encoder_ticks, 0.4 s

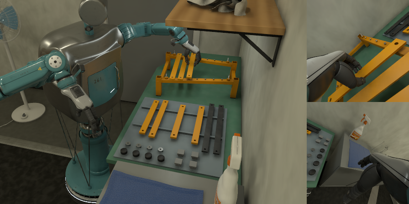R joints 151 85 -110 139 81 -90 63, 401 -340 263, 0 0 -100, 98 -21 0, 96, tips 15 -12 123, 21 106 124, 4 106 125. L joints 138 114 -117 130 60 -76 41, 383 496 139, 0 0 -100, -92 -39 0, 23, tips 15 -28 124, 23 -66 125, 6 -66 125. Torso joints 239. Base. Camera 1017 -815 852, -47 68 -57, 82 57 -1
3761,3020,793,3628,2971,1021,2769,96,15,-12,123,21,106,124,4,106,125,3615,3348,717,3523,2725,1181,2511,23,15,-28,124,23,-66,125,6,-66,125,239,0,0,2048

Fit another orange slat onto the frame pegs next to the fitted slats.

3761,3020,793,3629,2971,1021,2769,96,15,-12,123,21,106,124,4,106,125,3609,3354,707,3521,2718,1199,2513,8,17,-51,116,22,-53,121,5,-56,121,239,0,0,2048
